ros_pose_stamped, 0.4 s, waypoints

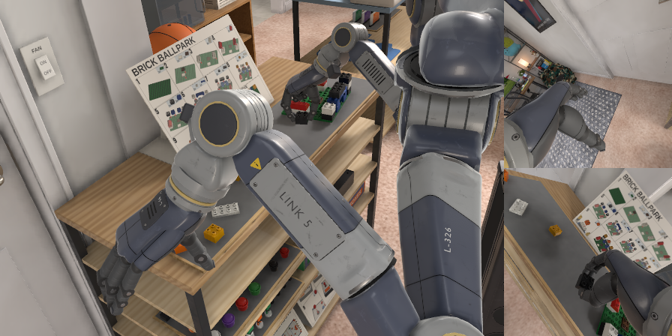R 369 -295 109, 1 0 -100, 100 7 1, 26, tips 15 26 124, 23 67 126, 7 67 125, -10 42 56, -22 41 51. L 401 411 296, 0 0 -100, -82 -57 0, 96, tips 15 12 123, 21 -106 124, 4 -106 125, -13 -107 122, -28 -104 102. Base. Camera 144 747 755, 27 -75 -60, -96 -28 -9
right_pose: {position: {x: 0.3691, y: -0.2949, z: 0.1092}, orientation: {x: 0.683, y: 0.731, z: 0.004, w: 0.001}}
right_gripper: {position: 0.0261}
right_thumb: {thumb_x: 0.0150, thumb_y: 0.0256, thumb_z: 0.1241}
right_index: {index_x: 0.0231, index_y: 0.0666, index_z: 0.1255}
right_middle: {middle_x: 0.0068, middle_y: 0.0667, middle_z: 0.1249}
right_ring: {ring_x: -0.0103, ring_y: 0.0419, ring_z: 0.0559}
right_little: {little_x: -0.0218, little_y: 0.0415, little_z: 0.0510}
left_pose: {position: {x: 0.4015, y: 0.4114, z: 0.2958}, orientation: {x: -0.885, y: 0.466, z: -0.002, w: 0.000}}
left_gripper: {position: 0.0960}
left_thumb: {thumb_x: 0.0151, thumb_y: 0.0120, thumb_z: 0.1231}
left_index: {index_x: 0.0211, index_y: -0.1057, index_z: 0.1242}
left_middle: {middle_x: 0.0040, middle_y: -0.1062, middle_z: 0.1253}
left_ring: {ring_x: -0.0125, ring_y: -0.1069, ring_z: 0.1215}
left_little: {little_x: -0.0281, little_y: -0.1044, little_z: 0.1022}
base: {forward: 0.0000, left: 0.0000, turn_left: 0.000}

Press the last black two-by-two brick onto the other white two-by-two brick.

right_pose: {position: {x: 0.3349, y: -0.4081, z: 0.1076}, orientation: {x: 0.760, y: 0.650, z: 0.002, w: 0.001}}
right_gripper: {position: 0.0112}
right_thumb: {thumb_x: 0.0171, thumb_y: 0.0499, thumb_z: 0.1165}
right_index: {index_x: 0.0222, index_y: 0.0551, index_z: 0.1223}
right_middle: {middle_x: 0.0062, middle_y: 0.0557, middle_z: 0.1210}
right_ring: {ring_x: -0.0100, ring_y: 0.0417, ring_z: 0.0564}
right_little: {little_x: -0.0212, little_y: 0.0410, little_z: 0.0517}
left_pose: {position: {x: 0.4015, y: 0.4112, z: 0.2958}, orientation: {x: -0.885, y: 0.466, z: -0.001, w: 0.000}}
